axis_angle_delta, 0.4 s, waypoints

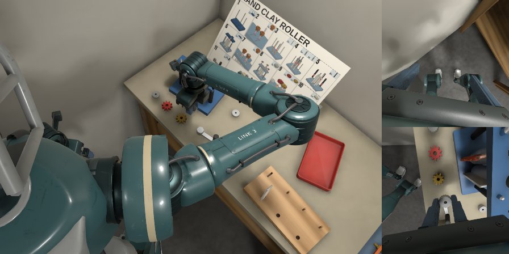R 397 -327 101, 0 -1 -100, 76 -65 0, 26. L 295 62 22, 17 -3 -99, -21 -98 -1, 110. Base. Camera -110 -255 981, 44 -6 -89, -8 -100 3

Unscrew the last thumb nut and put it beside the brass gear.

right position: -2.3 1.0 -6.7; rotation: 0.01 -0.02 -1.00 21.5; gripper: 2.3
left position: 0.0 0.0 0.0
base: 0.0 0.0 0.0
